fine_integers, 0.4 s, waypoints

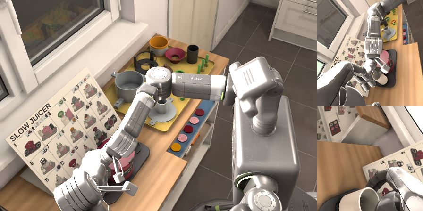R 551 81 913, 3 -13 -99, 97 25 0, 50, tips 15 11 124, 24 76 125, 6 76 125, -10 42 56, -22 42 51. L 462 261 1153, 0 0 -100, -20 98 0, 30, tips 15 -25 124, 24 -69 125, 6 -69 125, -10 -40 66, -21 -39 60. Base. Camera 261 667 1957, 8 -67 -74, -99 -13 0
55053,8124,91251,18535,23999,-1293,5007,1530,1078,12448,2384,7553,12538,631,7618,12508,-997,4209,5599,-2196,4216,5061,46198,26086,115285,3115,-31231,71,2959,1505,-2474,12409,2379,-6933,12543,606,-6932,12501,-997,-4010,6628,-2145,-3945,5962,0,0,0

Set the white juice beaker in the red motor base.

55213,7924,90774,18528,23963,-1266,3513,1784,4318,11832,2173,5958,12142,589,5995,12019,-1044,4157,5670,-2161,4218,5046,46178,26130,115273,3116,-31232,87,2978,1513,-2476,12429,2383,-6940,12541,680,-6980,12514,-1000,-4010,6682,-2097,-3966,5977,9,2,4
